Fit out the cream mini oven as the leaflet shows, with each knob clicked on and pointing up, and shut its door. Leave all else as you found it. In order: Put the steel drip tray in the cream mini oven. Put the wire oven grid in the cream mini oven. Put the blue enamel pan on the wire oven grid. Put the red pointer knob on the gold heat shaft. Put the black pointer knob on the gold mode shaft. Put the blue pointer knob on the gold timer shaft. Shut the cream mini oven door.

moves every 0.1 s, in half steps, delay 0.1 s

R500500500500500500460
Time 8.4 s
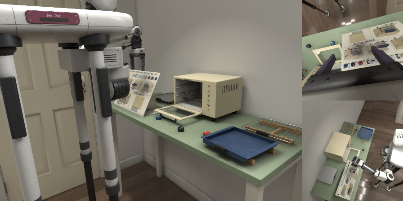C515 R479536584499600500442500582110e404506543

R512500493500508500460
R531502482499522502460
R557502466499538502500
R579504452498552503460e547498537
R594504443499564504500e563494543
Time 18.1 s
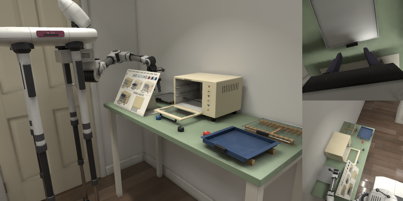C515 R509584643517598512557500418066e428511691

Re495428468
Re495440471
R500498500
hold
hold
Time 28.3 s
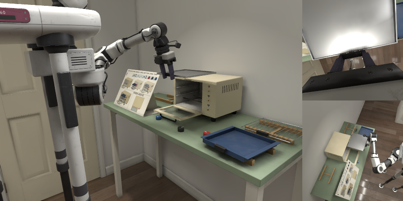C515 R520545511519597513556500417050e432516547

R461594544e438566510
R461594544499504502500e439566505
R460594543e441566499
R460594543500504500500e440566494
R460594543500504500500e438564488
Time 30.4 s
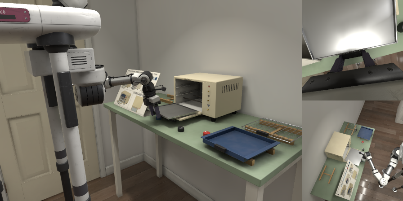C515 R506598536520597512550500414050e406551545

R518498524
R519498518501498498500
R526500508501494498500
R529506493501486498500e538492511
R527510482500484500510
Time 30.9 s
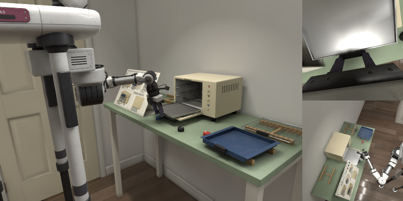C515 R512598540521597513553500415050e412550547

R519504486500490500508
R511494495
R505482503
R508478506
R521482516
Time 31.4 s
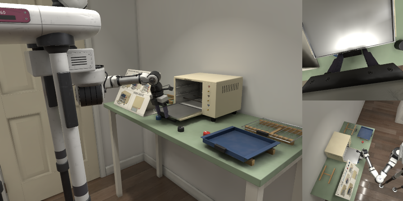C515 R516597538520597515558500418058e416548548

R536490526
R555496541
R571500552
R580502557e573492510
R580502557501500498500
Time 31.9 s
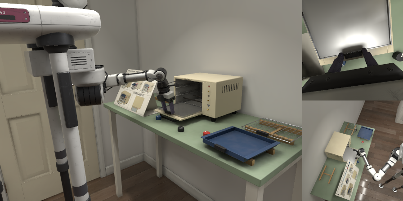C515 R529595547519597514558500418058e430547551

R576504555509500489500
R570504551516500479500
R560504544524500468500
R552502541529500459500
R548502536533500454500e470540495
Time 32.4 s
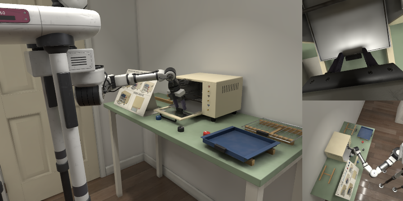C515 R547594560535590525558500418058e435551551

R547500534533500454500
R541500529527500463500
R534502525522500471500
R531500523514500483500
R525500517506500492500
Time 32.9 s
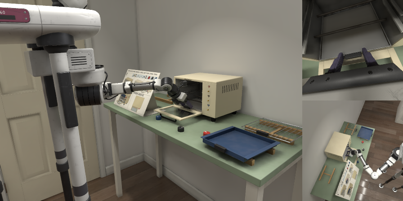C515 R558594568561566544558500419058e432561549

R515500510
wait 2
R500500500
hold
R503500502
R502500501
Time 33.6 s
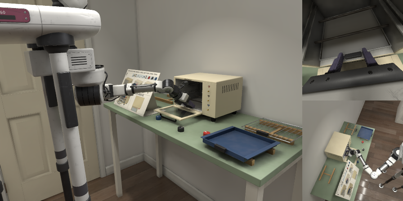C515 R561594569562564544558500419058e434561549

R485496490
R464492471499498502508
R450488453493484507500
R449488440486466514500
R465490429477446521500
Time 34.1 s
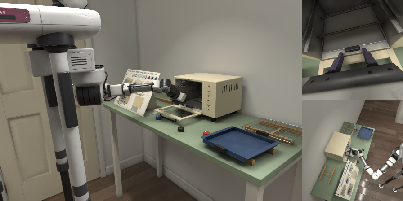C515 R553592563557568547564499423059e431560549

R483492424470432523500
R497492417467424521500
R509490410463422519500e635454488
R521490403462422513500e627424481
R530488400462422506500e613412474
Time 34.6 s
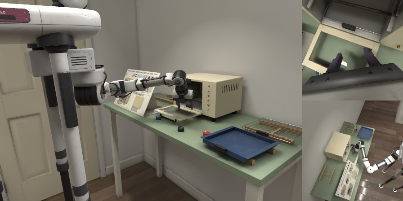C515 R550590542513588546597498475066e462550547

R539490397461422501500
R548490398463422495500
R560494398465422491500e570418463
R567494398468422486500e555404467
R574490403474420481500e554460466
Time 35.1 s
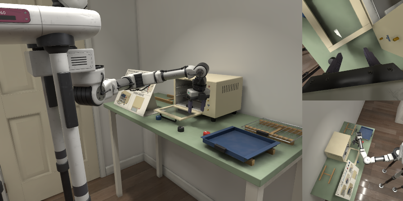C515 R563588515493599516590499545066e483534538

R582502398475420479500e553520468
R592504405479420477500e555522464
R595502407483420475500e554530461
R597504411489420473500e556524455
R600512417494418472500e559514448
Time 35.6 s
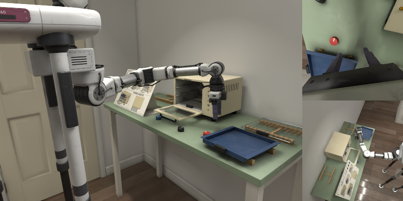C515 R584587489509600496537500593066e498540527

R604516422498418474500e565506435
R605518428501418477500e571500418
R600520436504422479500
R589520449507430483500
R568514463506446487500
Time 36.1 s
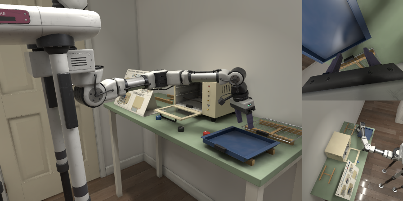C515 R610592470527596510466500594066e516541505

R547512476506462492500
R525506490504480493500
hold
hold
hold
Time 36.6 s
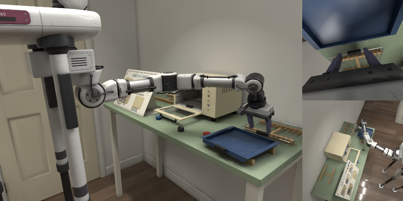C515 R618594465528594519445500583066e521542495

R509516508
R519532515500500500492
R522544517
R519540515
R516534513e503510488
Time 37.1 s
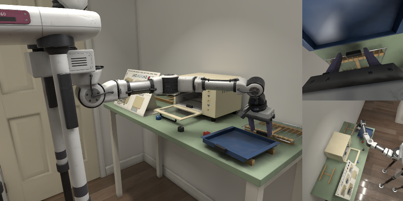C515 R622601468528594519445500583066e522546492

R514522512
R511512509
hold
hold
R500500500500500500460
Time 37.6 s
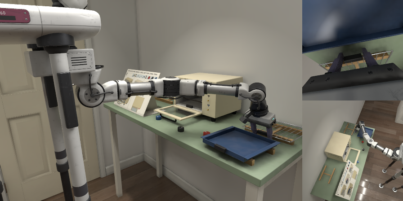C515 R624605470528594519445500584058e523547490

R500500500500500500460
R501500498500500500490
R501500498500500500490
R500500500500500500490
R500500500
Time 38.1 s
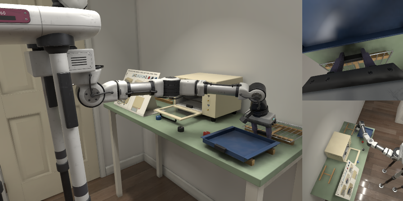C515 R624605470528594519445500584050e523547490

hold
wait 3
R500474500
R496448499
R474430492
R449432483500502500500
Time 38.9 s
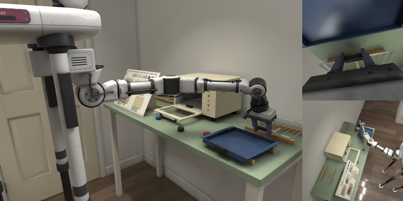C515 R622597469528594519445500584050e522543493

R424442476e466466569
R409452474e464470570
R401460473e461476566
R398462473e461478558
R396464477499502502500e458476556
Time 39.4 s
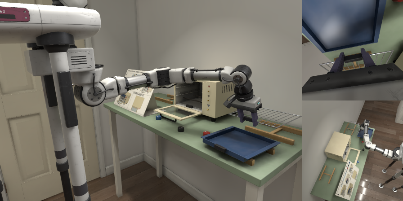C515 R599584463529594519446500584050e513536510

R394464483e459478552
R393466487e459480547
R393468492502502501500e459484545
R392470500e452482547
R392474510e444484552
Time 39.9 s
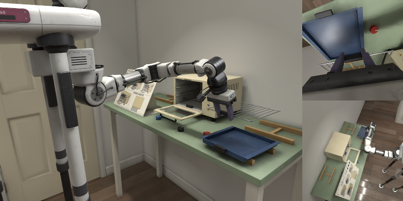C515 R572575461530594519447500585050e501531523

R394480523499502502500e439490553
R396484534e429496556
R399490548e422504556
R404496559e411512559
R412502569e400514556
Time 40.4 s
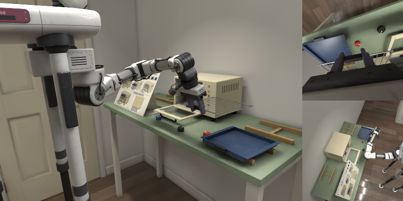C515 R546571471530594518448500586050e482530538

R419506576499502502500e388520553
R424510582e380528548
R427512586e374532539
R432514589502500501500e370532529
R436514590e367534520
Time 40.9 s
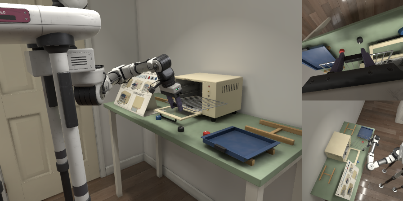C515 R526574493529594517449500586050e451538550

R438516591
R439516592501500498500
R441516593
R441516593e380538476
R443516590502500501500e390530471
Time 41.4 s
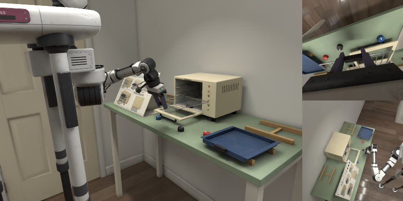C515 R511579517530594517450500587050e417549548

R448516586e407528467
R456512570e426524470
R470510550500500500500e452518478
R485504526e476508489
hold
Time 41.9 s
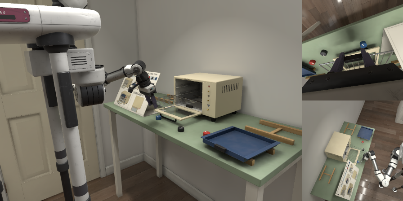C515 R501582533529594517450500587050e400555542

R500498500
hold
R502500501501500498500
R516500508
R529502517502498497500
R532502521
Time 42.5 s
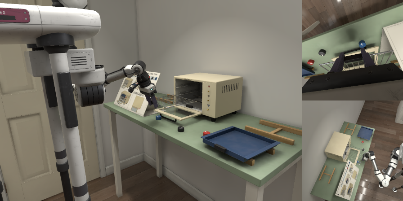C515 R504582535530594518450500587050e402555543

R527500520
R519498522
R515500524
R519500518500496500500
R528502509500494500500
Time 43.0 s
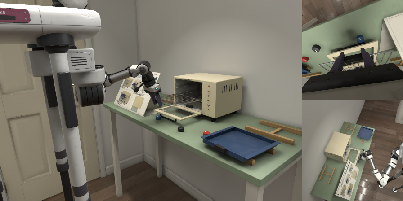C515 R510582540530594518449500586050e407555545

R536506500502490501500e541484515
R541508496499486502500
R546506506
R553504525500496500506
R563500542501498498500
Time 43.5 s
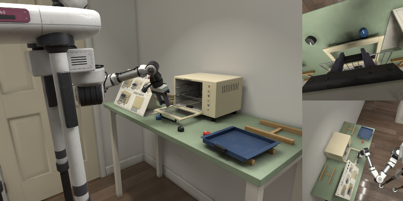C515 R522584542528594520442500582050e420552549

R574500551e564488511
R580500557502500497500e568486509
R580498557503502495510e560490506
R575496554510500485508e547502502
R570496551519500474500e522512500
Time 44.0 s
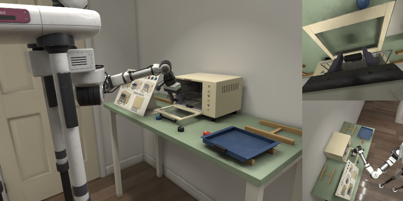C515 R542583556531592522442500581060e435550551

R565496550526500464500
R560492547529500459500
R551490539525500466500
R541490529519500474500
R532494521510500485500
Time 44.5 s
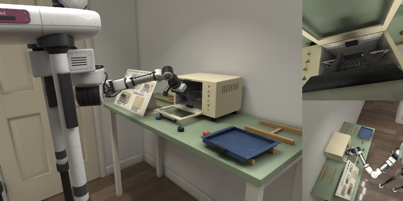C515 R556582566555573539442500581058e435558550

R525498517504500493500e510502499
R515500510e509492501
Re504496501
hold
hold
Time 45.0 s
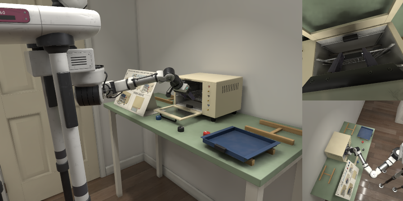C515 R560581568557571541442500581058e437558550

R478502486
R457502467499500502508
R450498434496504507500e465496498
R459496403491508513500e484482502
R476494376490508515500e514478504
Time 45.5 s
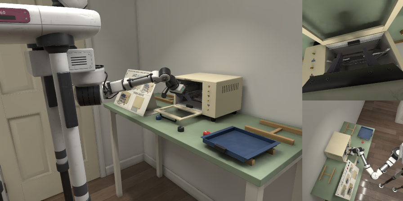C515 R551581556555575537444500583066e431557550

R495492362490506515500e544480505
R508494357491504513500e569478505
R514496356492504512500e580476502
R517498355493504510500e597480495
R517500355493502510500e606482488
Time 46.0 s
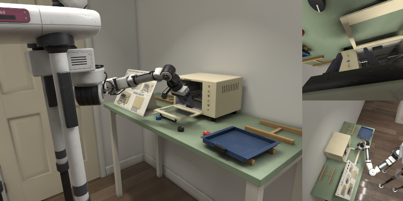C515 R551580520548582530447500585066e448552550

R518504356493502510500e614484480
R519508359493502510500e619486468
R519512359492502512500e620478460
R519516359491500513500
R519520359490500515500e619464440
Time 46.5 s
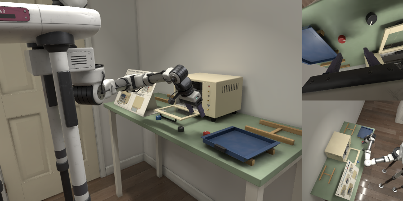C515 R555582483540588524448500585066e479547540

R519526359489502517500
R518526361489502517500
R517530362489500517500
R516534371488500518500e584480416
R513532386489500517500e567476424
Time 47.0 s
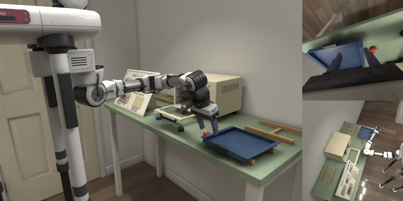C515 R559590446525596516448499586066e506545519

R511524414491500513500
R506520440493502510500
R505508470
R499502490497500501500
hold
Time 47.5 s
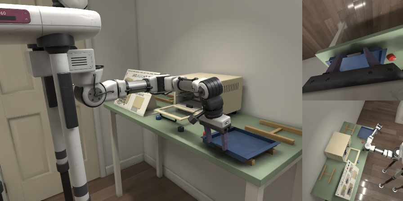C515 R560594433518598511448499586066e514545509

hold
R508516506500500500492
R514532512
R514540512
R513540509
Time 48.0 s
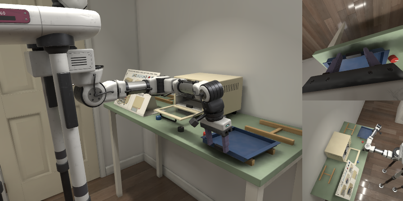C515 R563599434518598511448500586066e513549510

R513532509e497508505
R513524509
R510510507
hold
hold
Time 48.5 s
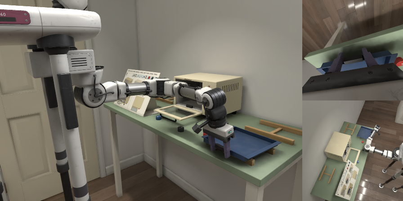C515 R565604436518598511448500586058e513550510

R500500500500500500460
R500500500500500500460
R500502500500500500460
R500502500500500500460
R498502499500500500490
R498502499500500500490
R500500500500500500490
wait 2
